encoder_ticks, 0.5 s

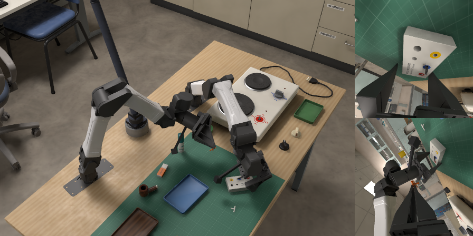R joints 68 21 120 -35 144 -57, 377 55 139, 97 21 -15, -21 31 -93, 3. L joints 27 53 52 68 117 79, 529 103 15, 32 35 -88, -79 61 -4, 75. Camera 966 -694 1212, -51 50 -70, 71 71 -2
2820,2285,3409,1645,3692,1394,3,2359,2648,2638,2817,3382,2944,75

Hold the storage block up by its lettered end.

2820,2285,3409,1645,3692,1394,0,2359,2648,2640,2826,3383,2943,46
